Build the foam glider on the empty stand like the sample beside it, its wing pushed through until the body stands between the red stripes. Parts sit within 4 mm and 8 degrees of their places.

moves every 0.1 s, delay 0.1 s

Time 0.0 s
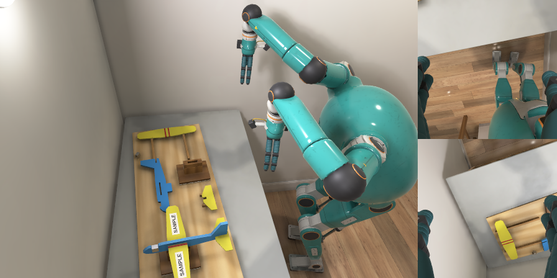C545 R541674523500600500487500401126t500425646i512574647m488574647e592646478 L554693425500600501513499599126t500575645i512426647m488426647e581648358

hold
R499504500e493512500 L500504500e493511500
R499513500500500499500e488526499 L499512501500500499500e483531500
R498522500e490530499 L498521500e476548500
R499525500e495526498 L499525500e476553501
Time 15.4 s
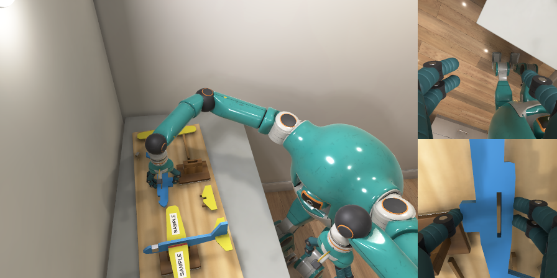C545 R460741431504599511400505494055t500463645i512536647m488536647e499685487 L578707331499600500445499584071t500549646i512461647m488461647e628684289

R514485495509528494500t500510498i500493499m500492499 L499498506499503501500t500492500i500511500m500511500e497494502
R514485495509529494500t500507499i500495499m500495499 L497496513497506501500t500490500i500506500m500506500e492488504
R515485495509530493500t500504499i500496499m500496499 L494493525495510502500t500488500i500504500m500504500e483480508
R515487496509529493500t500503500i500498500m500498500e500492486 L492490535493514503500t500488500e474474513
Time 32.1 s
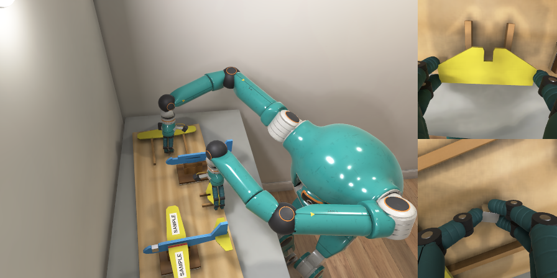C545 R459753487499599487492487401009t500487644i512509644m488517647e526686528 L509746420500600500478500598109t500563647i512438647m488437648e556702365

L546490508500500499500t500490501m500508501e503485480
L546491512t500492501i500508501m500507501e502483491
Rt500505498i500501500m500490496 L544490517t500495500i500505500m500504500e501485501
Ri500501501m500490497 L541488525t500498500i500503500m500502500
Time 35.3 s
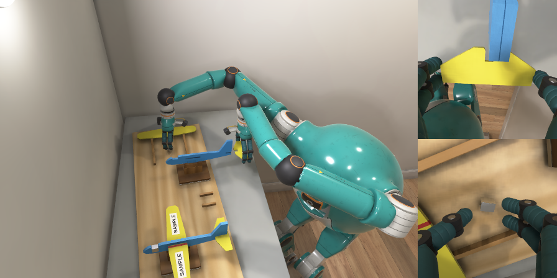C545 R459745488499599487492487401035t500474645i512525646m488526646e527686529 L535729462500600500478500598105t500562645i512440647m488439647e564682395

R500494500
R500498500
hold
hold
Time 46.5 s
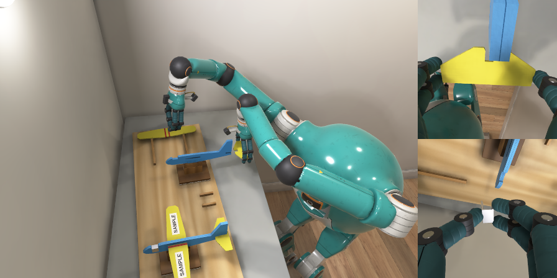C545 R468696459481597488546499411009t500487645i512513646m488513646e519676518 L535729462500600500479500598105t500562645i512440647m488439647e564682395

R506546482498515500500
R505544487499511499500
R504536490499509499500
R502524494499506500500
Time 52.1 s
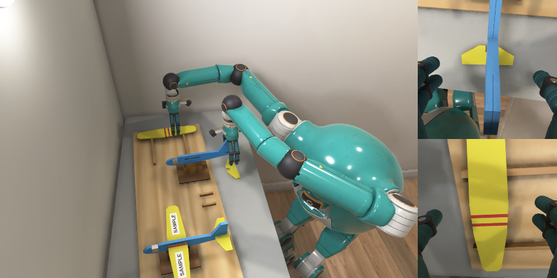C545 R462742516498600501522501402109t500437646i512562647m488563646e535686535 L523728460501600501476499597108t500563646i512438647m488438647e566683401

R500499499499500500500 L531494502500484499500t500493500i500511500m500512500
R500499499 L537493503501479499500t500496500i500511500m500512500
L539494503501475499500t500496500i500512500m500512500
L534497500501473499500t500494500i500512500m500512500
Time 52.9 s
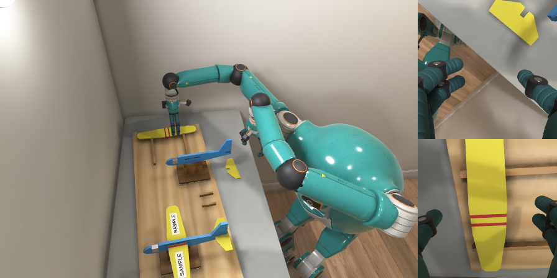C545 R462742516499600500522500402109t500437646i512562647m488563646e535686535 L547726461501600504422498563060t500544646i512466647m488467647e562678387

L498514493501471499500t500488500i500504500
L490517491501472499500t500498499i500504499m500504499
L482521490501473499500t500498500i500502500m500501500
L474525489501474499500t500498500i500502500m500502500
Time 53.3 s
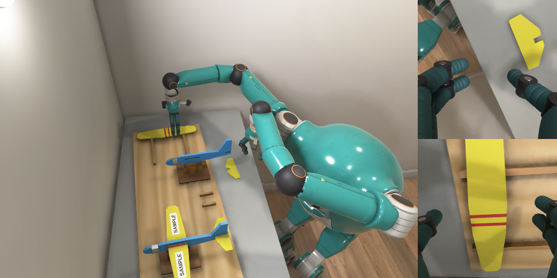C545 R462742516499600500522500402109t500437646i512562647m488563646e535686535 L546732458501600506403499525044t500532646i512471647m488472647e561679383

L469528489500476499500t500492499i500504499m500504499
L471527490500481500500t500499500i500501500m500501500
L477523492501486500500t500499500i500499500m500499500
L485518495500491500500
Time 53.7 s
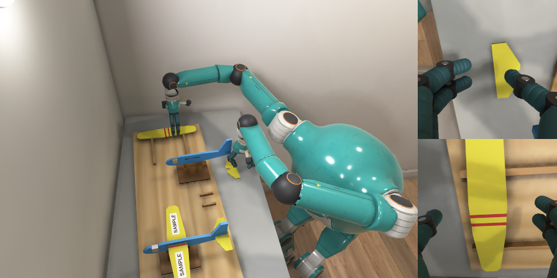C545 R462742516499600500522500402109t500437646i512562647m488563646e535686535 L534744453500600507401501490037t500529645i512474646m488474646e559685380

L492512497500495500500
L497506499
hold
hold
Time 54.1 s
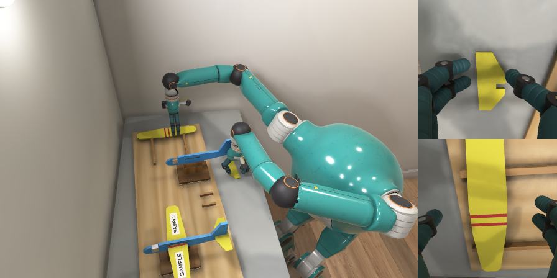C545 R462742516499600500522500402109t500437646i512562647m488563646e535686535 L530749452500600507402501480040t500530645i512472646m488473646e558689379

R500509499t500506500i500496500m500495500 L501507500
R500518499t500514500i500488500m500487500 L501513500
R500521500500500499500i500488500 L501512500500499500500
R499518500t500508500i500488500m500488500 L500508500
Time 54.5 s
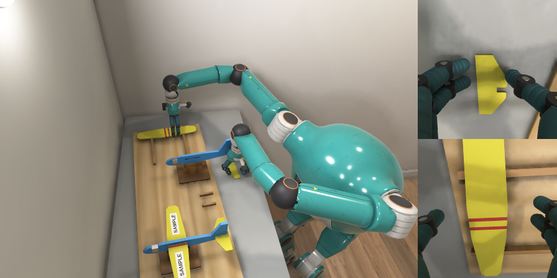C545 R462745516499600500522500402099t500442646i512559647m488558646e535686535 L530752452500600507402501480040t500530645i512472646m488473646e558690379

R500513500t500503500i500488500m500488500 L500504500
R500508500t500502500i500488500m500488500
R500504501t500504500i500488500m500488500 L500500500
Rt500507500i500488500m500488500
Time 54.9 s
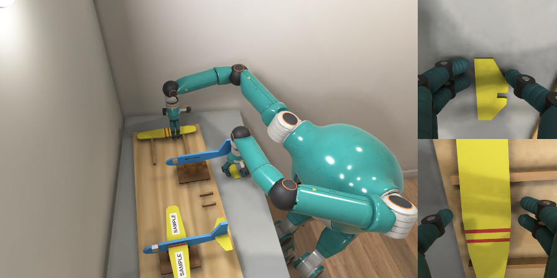C545 R462751516499600500522500402076t500450646i512544647m488543646e534686534 L530755452499600507402501479040t500530645i512472646m488473646e558691379

R500500500t500509500i500489500m500490500
Rt500509500i500495500m500495500
Rt500510500i500496500m500496500
Rt500501500i500499500m500498500
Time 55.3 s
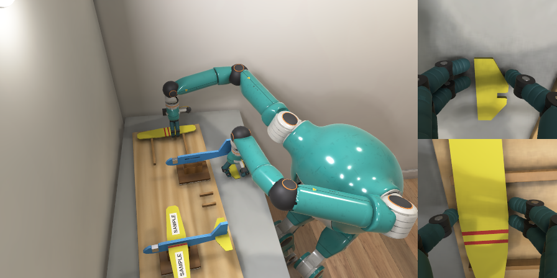C545 R462752516499600500522500402057t500458646i512532647m488532647e534686534 L530755452499600507402501479040t500530645i512472646m488473646e558691379

R500497500t500503499i500495499m500494499
R500494500t500507498i500492498m500490498
R500492500t500510498i500492498m500490498
R500491500t500512498i500492499m500489498
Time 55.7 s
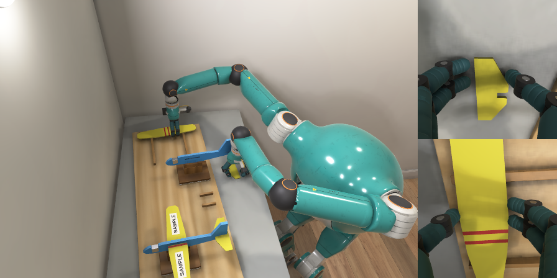C545 R462750516499600500522500402054t500459645i512530646m488531646e535686534 L530755452499600507402501479040t500530645i512472646m488473646e558691379

R500494500
Rt500511499i500492499m500490498
R500500500t500511499
hold
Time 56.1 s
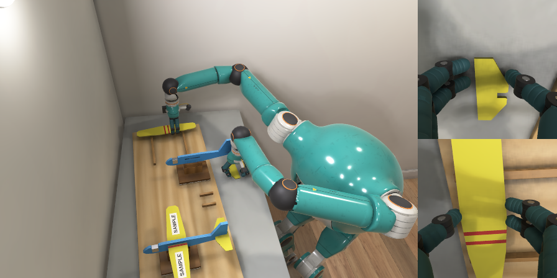C545 R462748516499600500522500402049t500462645i512527646m488529646e535686534 L530755452499600507402501479040t500530645i512472646m488473646e558691379

Lt500496500i500504500m500504500
Rt500511498i500492498m500490498 L500502500i500505500
L500503500500501501500t500495500m500504500
Lt500495500i500505500m500504500
L499501500500500500500t500499500i500501500m500501500
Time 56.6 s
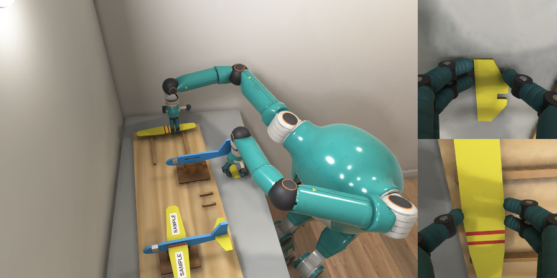C545 R462748516499600500522500402045t500464645i512525646m488527646e535686534 L530755452499600507402500480033t500526645i512476646m488476646e558691379

Ri500493499m500491498 Lt500499500i500501500m500501500
L500501499t500499500i500501500m500501500
L503501497
L506501494
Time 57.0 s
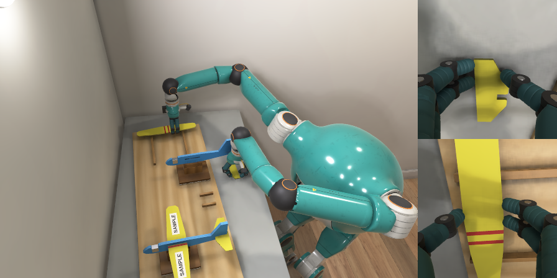C545 R462748516499600500522500402042t500465645i512524646m488525646e535686534 L530755452499600507402500480029t500524645i512478646m488478646e558691379

Rt500508499i500495499m500493499 L508500492i500501500m500501500
Rt500506500i500497500m500495500 L510500490t500499500
Rt500505500i500498500m500496500 L509500491m500501500
Rt500503500i500499500m500497499 L506500493
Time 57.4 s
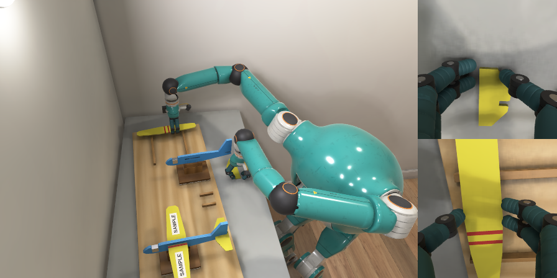C545 R462748516499600500522500402041t500466645i512523646m488524646e535686534 L533755448499600507402500480026t500522645i512479646m488479646e558691375

Rt500502500m500498499 L503500497
Rt500501500i500499500 L501500499
Rt500501500i500500501m500498500
Rt500501500m500499500 Li500499501
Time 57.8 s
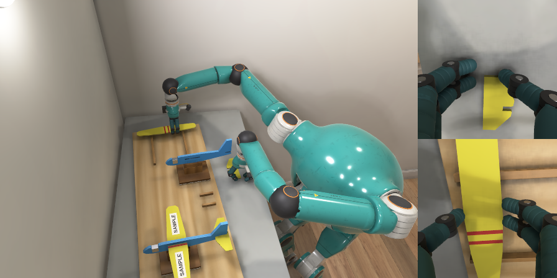C545 R462748516499600500522500402043t500465646i512524646m488525646e535686534 L535755446499600507402500480025t500522645i512480646m488479646e557690372

R500499500t500501500 Lt500505500i500494500m500495500
R501496500500498500500 L498498502t500510500i500488500m500490500
R501493499500495500500i500500499e503504502 L495496504499501500500i500487500
R503490498500490500500t500501500 L492496509499502500500i500492500
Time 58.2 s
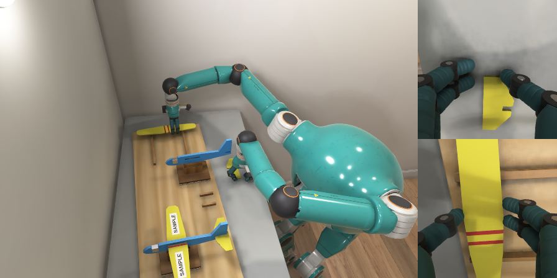C545 R462747516499600500523500403044t500464646i512525647m488526647e535686534 L535755447499600507402500480033t500526645i512475646m488476646e557690373

R505487497500484500500m500499500 L491497513500502500500i500498500
R507487495500477500500t500503499i500499499m500497499 L492499512500502500500
R509488493500472500500t500506499i500496499m500495499 L494502510
R510489493499470500500t500507498i500495499m500494498 L496504506500501500500
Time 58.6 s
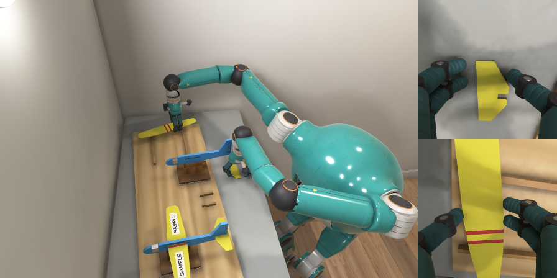C545 R464742514499600499545500411045t500463646i512525646m488526647e536687535 L531754451499600506401500483046t500532645i512468646m488469646e558690379

R510489494499469499500t500508499i500494499m500493498e504504503 L498504502
R509490494500469499500i500495499e502505502
R509490493500469500500
R510490493500469500500t500506499i500496499m500494499
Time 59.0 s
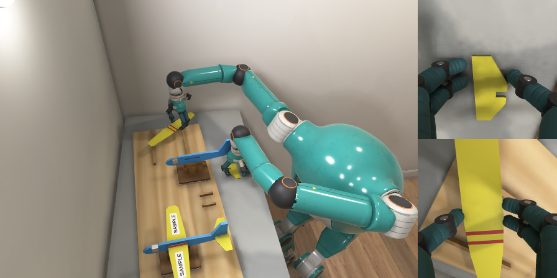C545 R468737511500600498580499440043t500464645i512524646m488525646e538688537 L530755453500600506401501484046t500532645i512469646m488469646e558692381

R510490493499469500500t500505499i500497499m500495499
R510490493499469500500t500504500i500498500m500496500
R509490493500469500500t500503500m500497500e501503501
R509492491500473499500i500499500e501503501
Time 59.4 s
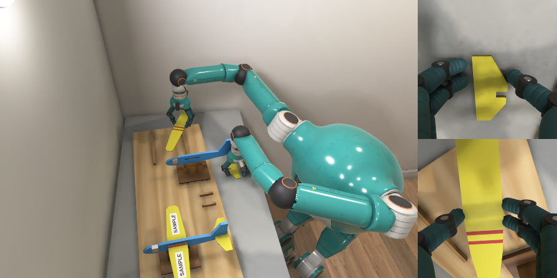C545 R472733508501600497599499483043t500465645i512524646m488525646e540688538 L530755453499600506401500484046t500532645i512469646m488469646e558692381

R508493489500478499500t500502500i500499500m500498499e499502500
R507495488500485500500t500501500
R505497488500491500500i500499500
R503499490499496500500i500500499
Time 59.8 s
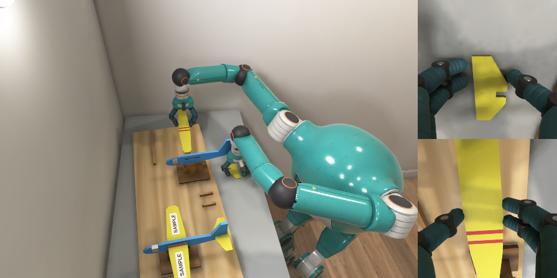C545 R476730505502600498599498515044t500464646i512525647m488526647e540689538 L530755453499600506401500484046t500532645i512469646m488469646e558691381

R501500493t500503499
R501500497500500500500t500505499i500498499m500496499
Rt500507499i500496500m500494499
R500500500t500509498i500494499m500492498
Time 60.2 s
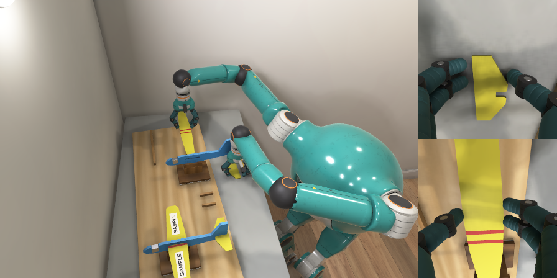C545 R477730501502600498598498521045t500464646i512525646m488526646e540689537 L530755453499600506401500484046t500532645i512469646m488469646e558691381

hold
Rt500508499i500495499m500493499 Lt500496500i500504500m500504500
Rt500506499i500496499m500494499 L500501501
Rt500504499i500497499m500495499 L499501501t500496500i500505500m500504500
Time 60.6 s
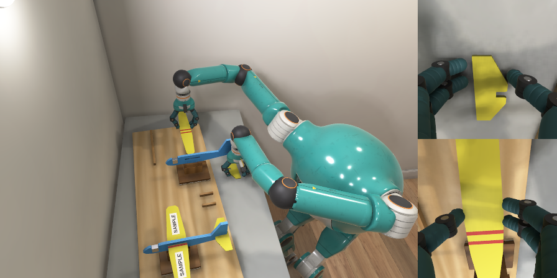C545 R477730501502600498598498521043t500465645i512524646m488525646e540689537 L530755453499600506401500484045t500531645i512469646m488470646e558691381

Rt500503500i500498500m500496499 Lt500496500i500505500m500504500
Rt500502500i500499500m500497499 L500501500t500496500m500504500
Rt500502500 Lt500496500i500504500m500504500
Rt500502500m500498500 Lt500499500i500501500m500501500
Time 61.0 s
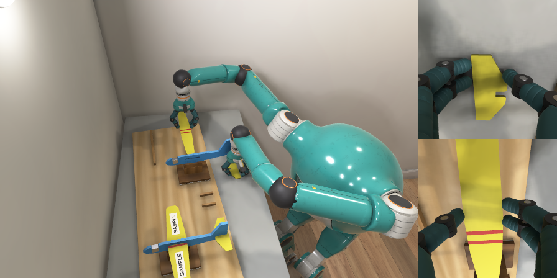C545 R477730501502600498598498521043t500464645i512524646m488525646e540689537 L530755453500600506401501484034t500526645i512474646m488475646e558692381

Lt500499500i500501500
Rt500503500 Li500502500
Ri500499500m500497499 L503501500
L507501501m500501500
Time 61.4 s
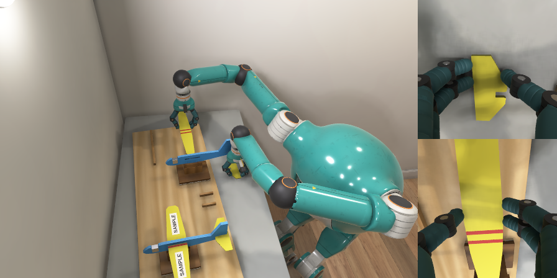C545 R477730501502600498598498521044t500464646i512524646m488526647e540689537 L530755453500600506401501484032t500524645i512475646m488476646e558692381

L512501502
L515501503t500499500
L516501503
Rt500504499m500496499 L516501503
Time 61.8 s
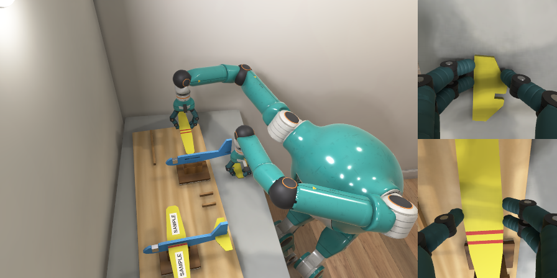C545 R477730501502600498598498521044t500464646i512525647m488526647e540689537 L534755453499600506401500484030t500524645i512478646m488477646e558691380

L513501503500500499500
L510501502
Ri500498499 L506501501t500499500
Rt500505499i500497499 L503501501
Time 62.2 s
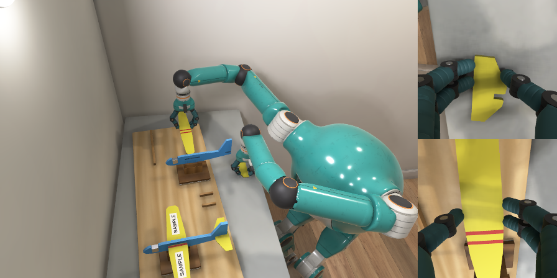C545 R477730501502600498598498521044t500464646i512525647m488526647e540689537 L540755454500600506401501484029t500524645i512478646m488477646e558690380

Rm500495499
Rt500506500
hold
L500500500t500505501i500494501m500495501
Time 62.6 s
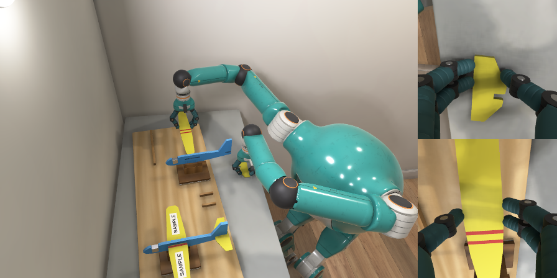C545 R477730501502600498598498521044t500464645i512525646m488526647e540689537 L540755455500600506401501484029t500524645i512478646m488477646e558690380

Rt500505499 L500499500t500515501i500485501m500485501
Rt500504499i500498500m500496499 L500496500500500500500t500521500i500479500m500479500
Rt500502499m500497499 L499492500t500520500i500482500m500482500
Ri500499500 L493484499t500511499
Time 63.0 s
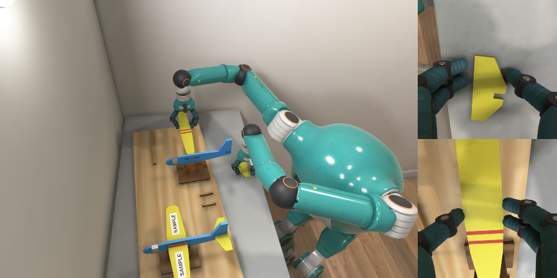C545 R477730501502600498598498521043t500465646i512525646m488526647e540689537 L540755455500600506401501484052t500535646i512466647m488466647e558690380

L487478496499501500500
Rt500504500 L485477494498502500500
Rt500506499i500497499m500495499 L487481493497503500500
Rt500507499i500496499 L498492495497503500500
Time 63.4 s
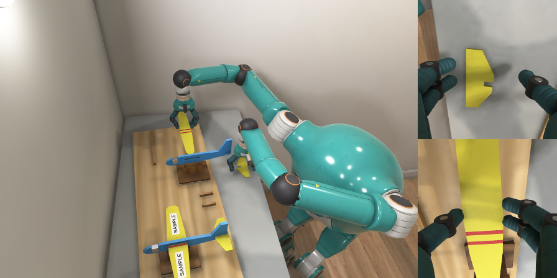C545 R477729501502600498598498521044t500464645i512525647m488525646e540689537 L536746453500600505401501485073t500546645i512456647m488455647e559686380

Rt500506499 L510502498497503500500
Ri500497499 L514508499
Rt500505499 L513508501499501500500
Rt500504499 L508506501
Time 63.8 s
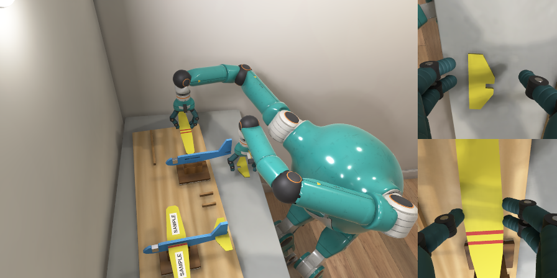C545 R477730501502600498598498521043t500464645i512524646m488525646e540689537 L538746452500600501401500489074t500546645i512456647m488455647e559684381

Rt500504500i500498500
Rm500496499
hold
Rt500505499 Li500499500
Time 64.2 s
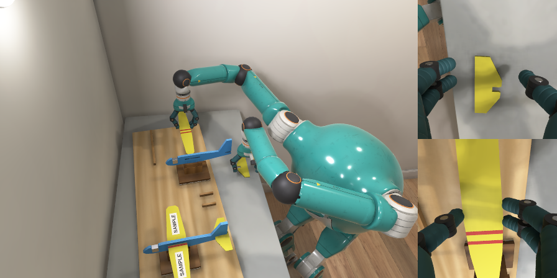C545 R477730501502600498598498521044t500464646i512524646m488525646e540689537 L540747452500600500401500490074t500546645i512456647m488455647e559685381

Lt500504502i500495501m500495501
Lt500513503i500486502m500486502
Lt500522502i500479501m500478501
Lt500524499i500479500m500480500
